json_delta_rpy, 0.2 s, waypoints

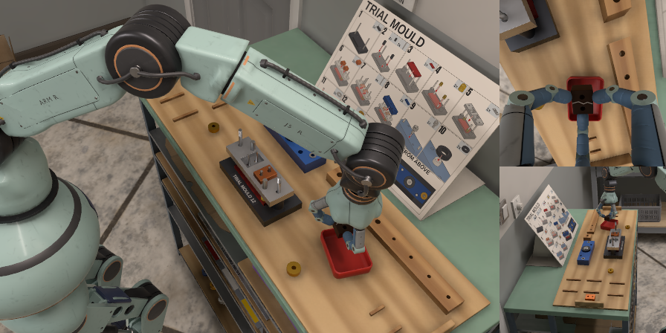R 282 -553 78, 12 14 -98, 36 -93 -9, 32, tips 0 -26 133, 21 12 132, -19 11 132. Base. Camera -225 -749 848, 51 42 -75, 62 -79 -2

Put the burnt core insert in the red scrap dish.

{"arm": {"position": {"x": 2.6, "y": -1.7, "z": -21.1}, "rotation": {"roll": 0.1, "pitch": 0.0, "yaw": -0.6}, "grip": 0.12, "thumb": {"thumb_x": 0.0, "thumb_y": 11.5, "thumb_z": -7.1}, "index": {"index_x": -12.8, "index_y": -13.3, "index_z": -11.1}, "middle": {"middle_x": 2.6, "middle_y": -1.1, "middle_z": -1.1}}, "base": {"forward": 0.0, "left": 0.2, "turn_left": 0.0}}
